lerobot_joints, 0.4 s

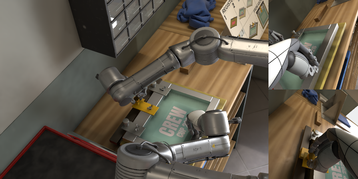R joints 86 20 -88 58 85 -111 161, 727 -130 902, 0 0 -100, -31 -95 0, 17, tips 16 33 134, 26 66 135, 7 66 136, -11 47 61. L joints 90 31 -109 133 24 -64 103, 435 -84 878, 1 -1 -100, -74 67 -1, 0, tips 18 -44 133, 24 -57 134, 6 -59 134, -11 -61 131. Torso joints 692. Base. Camera 222 631 1926, 38 -57 -73, -88 -45 -11
{"right_j1.pos": 86.5, "right_j2.pos": 20.0, "right_j3.pos": -88.1, "right_j4.pos": 57.9, "right_j5.pos": 84.7, "right_j6.pos": -110.7, "right_j7.pos": 161.3, "right_grip.pos": 16, "right_thumb_x.pos": 15.7, "right_thumb_y.pos": 33.0, "right_thumb_z.pos": 133.9, "right_index_x.pos": 25.7, "right_index_y.pos": 66.3, "right_index_z.pos": 135.2, "right_middle_x.pos": 6.8, "right_middle_y.pos": 66.3, "right_middle_z.pos": 135.6, "right_ring_x.pos": -10.8, "right_ring_y.pos": 47.0, "right_ring_z.pos": 60.5, "left_j1.pos": 89.9, "left_j2.pos": 31.2, "left_j3.pos": -108.8, "left_j4.pos": 133.3, "left_j5.pos": 24.4, "left_j6.pos": -63.8, "left_j7.pos": 102.5, "left_grip.pos": 0, "left_thumb_x.pos": 17.6, "left_thumb_y.pos": -44.4, "left_thumb_z.pos": 133.2, "left_index_x.pos": 24.5, "left_index_y.pos": -57.1, "left_index_z.pos": 134.0, "left_middle_x.pos": 6.4, "left_middle_y.pos": -58.9, "left_middle_z.pos": 134.2, "left_ring_x.pos": -11.3, "left_ring_y.pos": -61.5, "left_ring_z.pos": 131.3, "t1.pos": 691.7, "forward.pos": 0.0, "left.pos": 0.0, "turn_left.pos": 0.0}

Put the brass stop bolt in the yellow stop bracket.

{"right_j1.pos": 91.7, "right_j2.pos": 12.0, "right_j3.pos": -100.8, "right_j4.pos": 38.2, "right_j5.pos": 104.1, "right_j6.pos": -109.4, "right_j7.pos": 165.9, "right_grip.pos": 3, "right_thumb_x.pos": 12.6, "right_thumb_y.pos": 43.3, "right_thumb_z.pos": 131.0, "right_index_x.pos": 24.9, "right_index_y.pos": 60.7, "right_index_z.pos": 133.6, "right_middle_x.pos": 6.9, "right_middle_y.pos": 59.9, "right_middle_z.pos": 133.3, "right_ring_x.pos": -10.7, "right_ring_y.pos": 47.0, "right_ring_z.pos": 60.6, "left_j1.pos": 89.7, "left_j2.pos": 31.3, "left_j3.pos": -109.1, "left_j4.pos": 133.2, "left_j5.pos": 24.6, "left_j6.pos": -63.7, "left_j7.pos": 102.4, "left_grip.pos": 2, "left_thumb_x.pos": 16.6, "left_thumb_y.pos": -41.8, "left_thumb_z.pos": 134.2, "left_index_x.pos": 24.9, "left_index_y.pos": -58.7, "left_index_z.pos": 135.1, "left_middle_x.pos": 6.5, "left_middle_y.pos": -59.8, "left_middle_z.pos": 135.0, "left_ring_x.pos": -11.3, "left_ring_y.pos": -62.2, "left_ring_z.pos": 131.3, "t1.pos": 684.5, "forward.pos": -0.1, "left.pos": 0.0, "turn_left.pos": 0.0}
